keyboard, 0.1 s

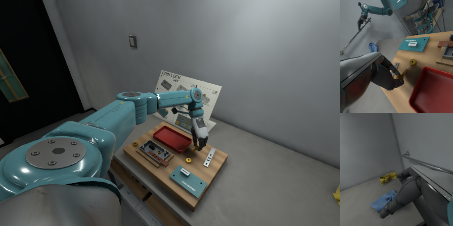R 443 344 -104, -16 53 83, 97 -6 22, 96, tips 15 -12 123, 21 106 124, 4 106 125. L 123 490 466, -1 100 0, -39 0 92, 4, tips 15 -33 124, 16 -60 125, 7 -44 63. Base. Head 55 34. Camera 570, 0 55 83, 100 0 0

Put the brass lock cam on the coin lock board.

L> f6 x4
